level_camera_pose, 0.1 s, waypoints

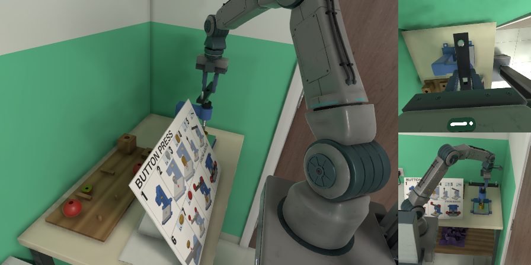R 75 344 885, 1 100 1, 96 -1 -28, 28. Base. Camera 594, 6 52 85, 99 -11 0
R519586471501600501596499472028 B500500500

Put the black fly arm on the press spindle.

R519588471501600501596499471000
